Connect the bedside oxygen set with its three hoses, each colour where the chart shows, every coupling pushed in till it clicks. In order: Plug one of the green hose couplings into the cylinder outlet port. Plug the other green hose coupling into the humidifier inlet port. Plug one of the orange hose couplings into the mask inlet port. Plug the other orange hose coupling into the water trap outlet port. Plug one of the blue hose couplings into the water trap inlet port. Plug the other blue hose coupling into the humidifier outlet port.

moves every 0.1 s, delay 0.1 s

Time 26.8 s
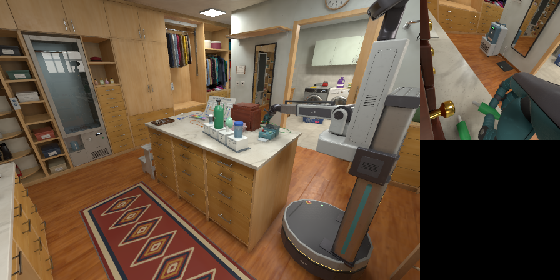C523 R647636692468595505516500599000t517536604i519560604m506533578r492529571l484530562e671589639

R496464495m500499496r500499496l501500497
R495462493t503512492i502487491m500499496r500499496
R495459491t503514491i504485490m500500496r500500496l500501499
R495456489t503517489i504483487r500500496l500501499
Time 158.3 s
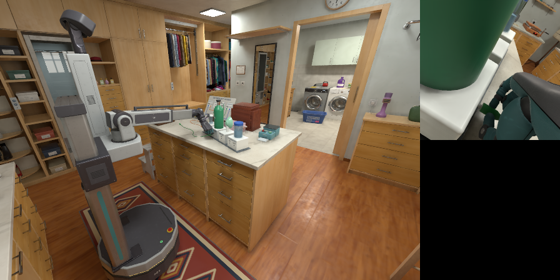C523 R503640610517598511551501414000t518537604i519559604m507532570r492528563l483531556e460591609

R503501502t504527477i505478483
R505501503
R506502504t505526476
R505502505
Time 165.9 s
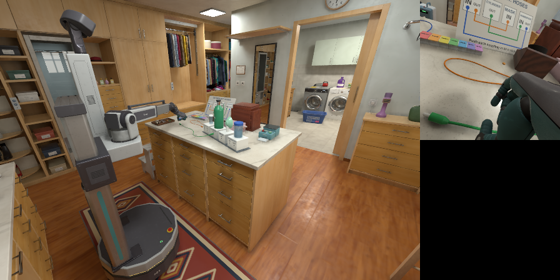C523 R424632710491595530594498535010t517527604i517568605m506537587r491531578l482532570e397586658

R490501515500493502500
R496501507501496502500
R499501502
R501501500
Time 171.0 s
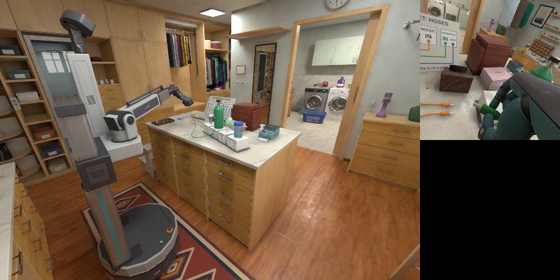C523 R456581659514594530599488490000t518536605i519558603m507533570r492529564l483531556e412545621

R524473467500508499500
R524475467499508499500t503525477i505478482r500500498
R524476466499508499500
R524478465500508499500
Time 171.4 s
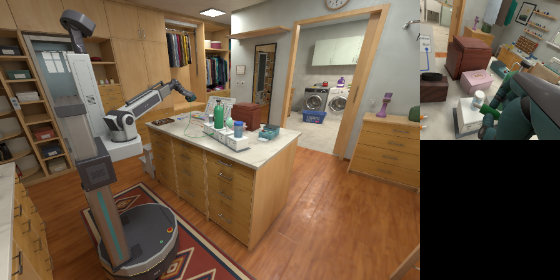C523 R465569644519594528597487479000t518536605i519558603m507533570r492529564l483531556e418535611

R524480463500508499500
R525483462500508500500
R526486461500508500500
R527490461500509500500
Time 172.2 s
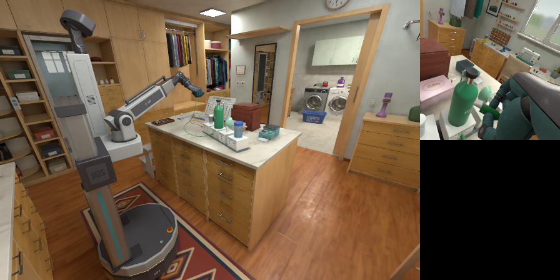C523 R485557609526594523589487456000t519537605i519559604m507533570r492529564l483531556e432527589

R526508460500509500500
R525513460500509500500
R524517460500509500500
R523521462500509501500
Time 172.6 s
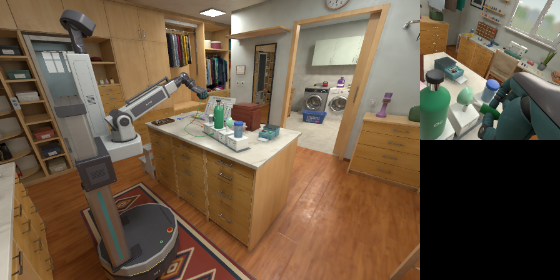C523 R495561591528594521582487445000t519537605i519559604m507533570r492529564l483531556e440531578

R522524464500508501500
R520528465500508500500
R519531467500509500500
R517535469501509501500
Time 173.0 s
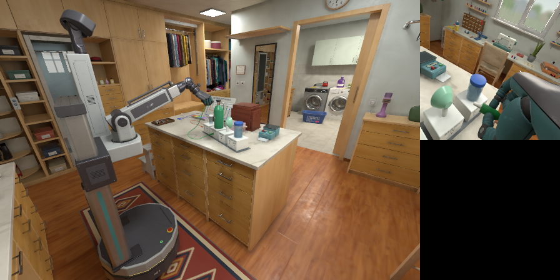C523 R504571575530594518575489435000t519537605i519559604m507533570r492529564l483531556e447540568

R516538472501508501500
R514540474501507501500
R513542477501507501500
R511544479501507501500
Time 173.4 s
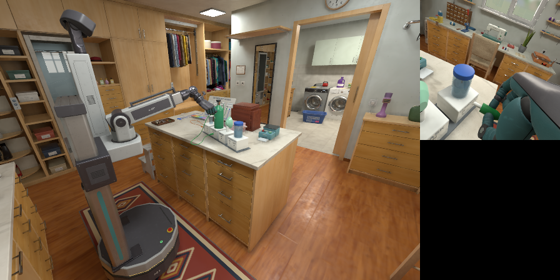C523 R510588562530594517567492427000t519537605i519559604m507533570r492529564l483531556e453553561

R510545481501507502500
R508546483502507502500
R507547485502507501500
R507548485501507501500
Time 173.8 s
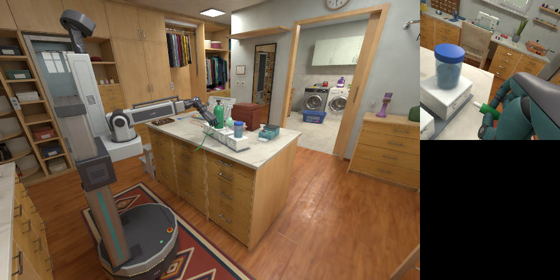C523 R513607554530594517559495420000t519537605i519559604m507533570r492529564l483531556e457569556

R507547485501506502500
R506545486502506502500
R505542488502506502500
R505532491501504501500
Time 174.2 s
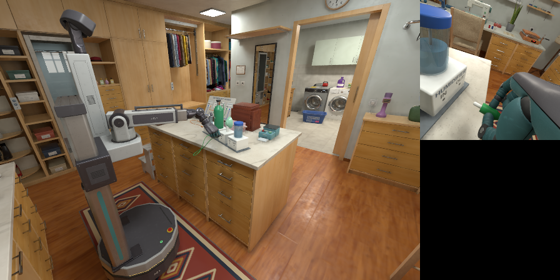C523 R516627548530594516552499414000t519537605i519559604m507533570r492529564l483531556e461583553

R504521493500503501500
R502513496
R501509498500501500500t501522480i504480485m500500499
R501506499t501518484i504483490m500499498r500499497l500500499
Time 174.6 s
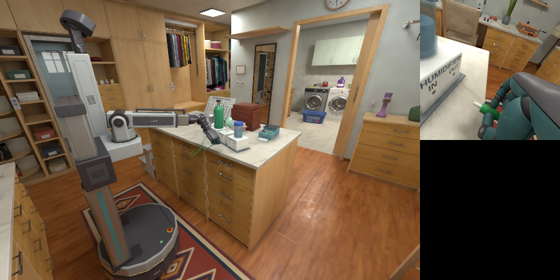C523 R517635545529594516549500413000t519537605i519559604m507533570r492529564l483531556e463589552

Rt500514487i502487493l500500498
Rt500512489i502489494r500500498l500500499
Ri502487492m500500501l501500501
hold
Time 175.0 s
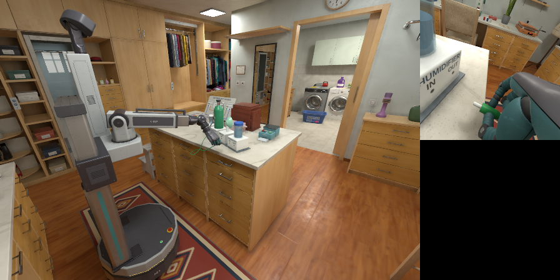C523 R517636545530594516548500412000t518537604i520561606m507532568r493528562l483531555e463589552

hold
hold
hold
hold
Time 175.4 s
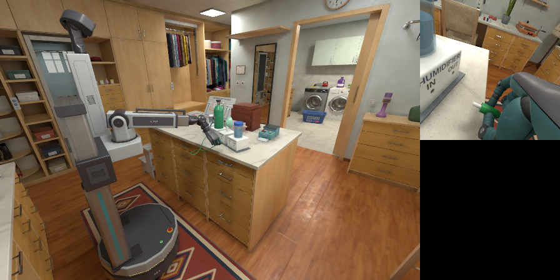C523 R517636545530594516548500412000t518537604i522561606m507532569r493528563l483531555e463589552

hold
R508504506502502502500
R516508511504504505500
R520510514505504506500t501512491r499500500l500500502
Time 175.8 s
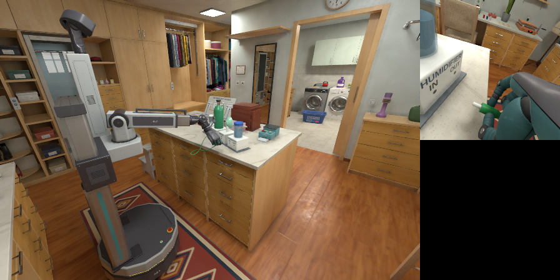C523 R520637547527595518546504411000t518537603i522561606m507532569r493528563l483531555e468589553

R520511514506503506500t501514489i500483489
R517509511505503505500t502517487i501481486
R513506508504502503500t502519485i502479484
R507504504t502521483i504477482
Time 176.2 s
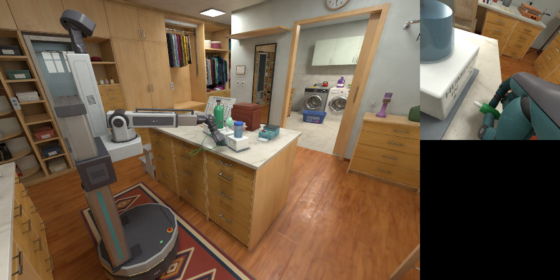C523 R527641552522595524541514410000t519537603i519560605m507532569r492528563l483531556e479590556

Ri505478483
Rt502517487i504482487m500500499r500500498l501500499
Rt501513491i503486492
R501501501t500511491i502487492
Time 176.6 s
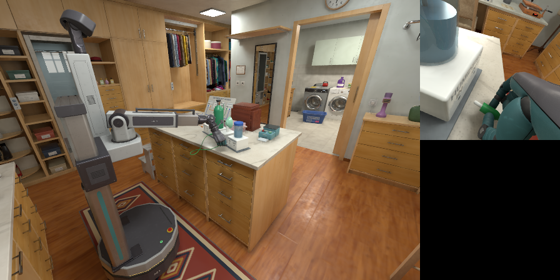C523 R528641552521594525541514410000t519537604i518560605m507532569r492528563l483531555e479590556

R503501502497498499500r500500499l501500501
R505502503495495498500
R505502503494493497500
R506502503493493496500t503513491i494489493m500501501r499501500
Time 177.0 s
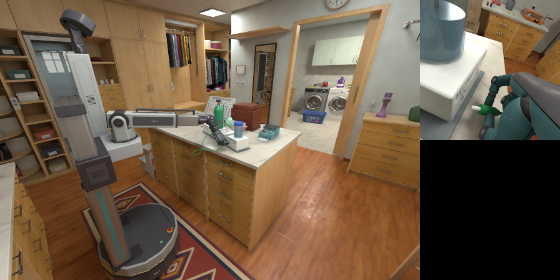C523 R529641553522595520547507412000t516536604i527557604m507532569r492528563l483531555e479591558

R507501504494495497500
R507501504496497498500
R504502503
R502502501500499499500
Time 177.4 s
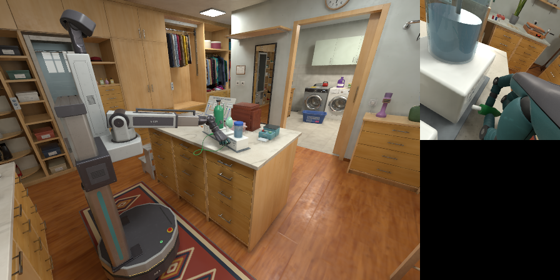C523 R532641554524596515552500414000t517537604i525558604m507533570r492529564l483531556e479592560

Rt504512490i496487492r500500499l500500501
hold
hold
R500502500500504502500i500487492l501500501
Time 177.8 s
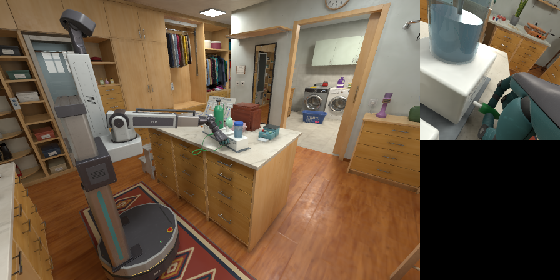C523 R532641554525596516552500415000t520537604i520560605m507533570r492529563l483531556e479593560

R500503500501508504500
R500503501501512505500
R500503501502515506500
R500502501502516507500t502514490i501484490
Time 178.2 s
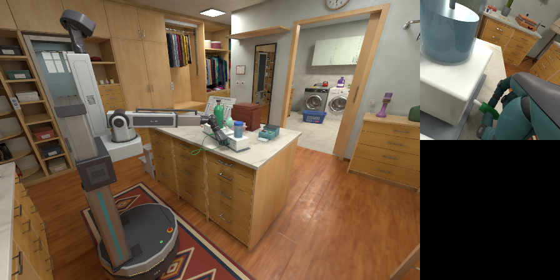C523 R532642554521597514537506407000t520536603i521560605m507533570r492529564l483531556e485591563

R500502500502516507500t502517488i502482487
R500502501501513506500t502520486i503480485
R501502501501510505500t501522483i505479484
Rt501519486i505482487m500500499l501500500
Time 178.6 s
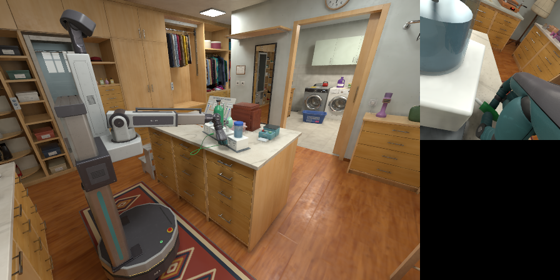C523 R531642554515598513517511402000t521536603i519559605m507533570r492529564l483531556e492590566

R501501500500502501500t500515490i503486491m500499499r500500498l501500499
R500501500t500512492i503489493
Rl500500501
Ri501487492r499500500
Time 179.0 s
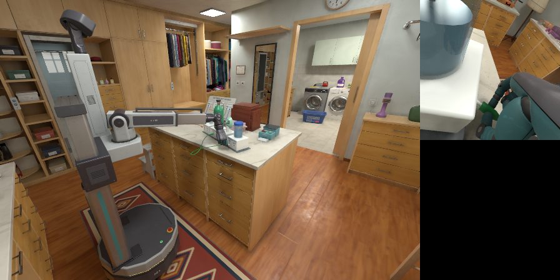C523 R531642554515598513515511402000t521536604i526559605m507532569r492529563l483531555e493590566

Ri496486491m500501501
R501501500500499501500
R500501502i501488493l501500501
R499501504500499501500
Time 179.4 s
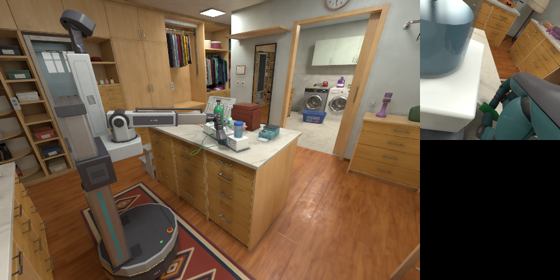C523 R531642554514598513516511402000t521536604i519559605m507533570r492529563l482531556e493590566

R500500504500498501500
R501500503500498501500
R502501503
R503501502
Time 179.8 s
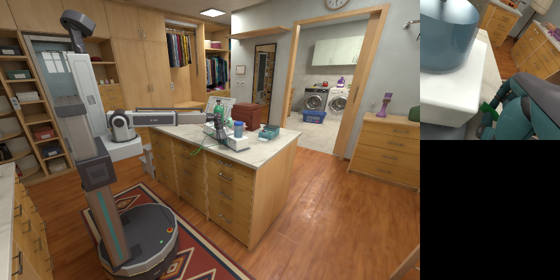C523 R531641556512598514518511402000t521536603i519559605m507533570r492529564l483531556e493589567

R504501501
R504500500
R503500499
R503500498
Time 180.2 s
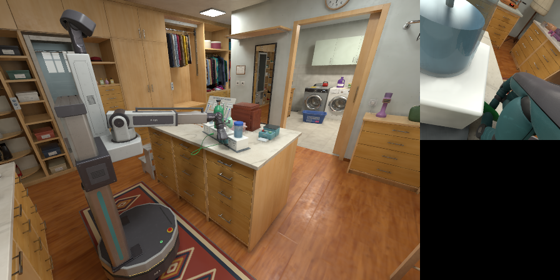C523 R533641556512598514518511402000t521536603i519559605m507533570r492529564l483531556e495589567

R503500497t499512492
R503499498
hold
hold
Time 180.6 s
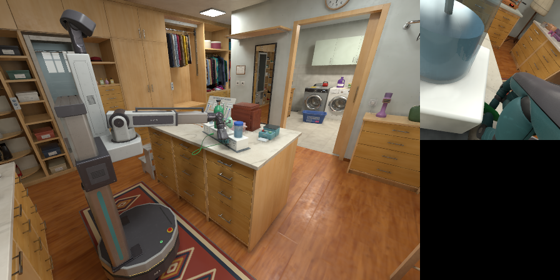C523 R533640555512598514517511402000t520536603i519560605m507533570r492529564l483531556e496588567

Ri503487492
R503502502
R505502503
R505502504t500513492i503486491
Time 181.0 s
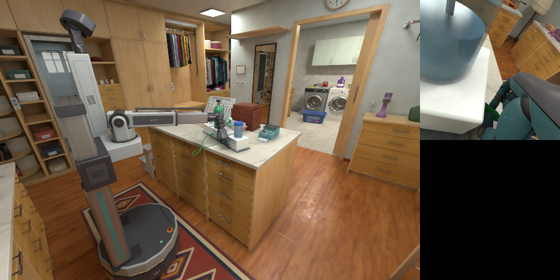C523 R534640555512598514517511402000t519536603i519560605m507533570r492529564l483531556e496588567

R506502505t501515490i504483489
R507503505t502518488i505481486
R506503504t502520485i505479483
R506503504t503523483i506477481
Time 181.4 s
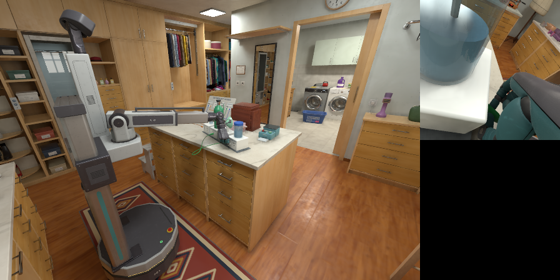C523 R534640556513598513517511402000t519536603i519560604m507533570r492529564l483531556e497589568

Rt503525481i506475479
Ri507476478
Ri506476478
hold
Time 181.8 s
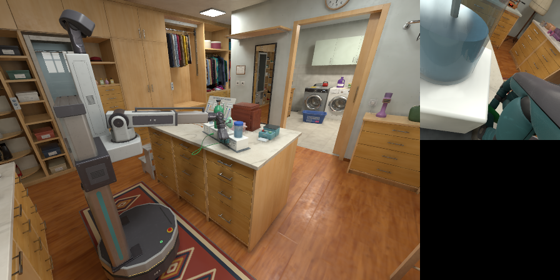C523 R534640556513598513516511402000t519536604i519559603m507533570r492529564l483531556e497589568

R506502503
hold
R507502503
R508503504
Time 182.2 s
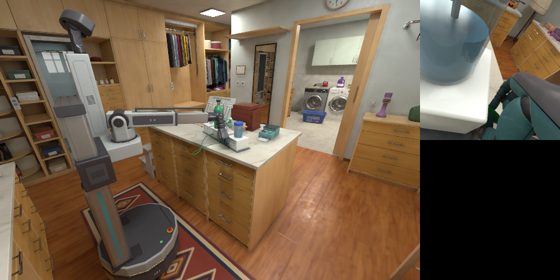C523 R534640556513598513516511402000t519536604i519559603m507533570r492529564l483531556e497588568

R509503505
R510503505
hold
hold
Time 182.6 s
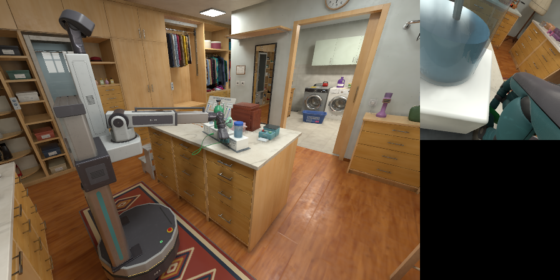C523 R535640556513598513516511402000t518536604i519559603m507533570r492529564l483531556e498589568

hold
R503503501
R498502498
R494502496500497501500
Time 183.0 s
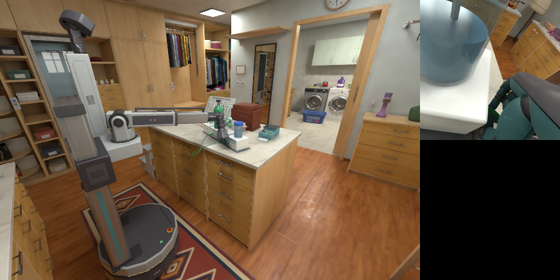C523 R534640556513598514517511402000t519536604i519559603m507533570r492529564l483531556e496588567

R491501494500496501500i506477481
R490500494500494500500t503522484i505480485m500500499l501500500
R492501495501492500500t502518487i503483489m500499498r500500498l501500499
R494502496501491500500t502513490i503487492r500500497
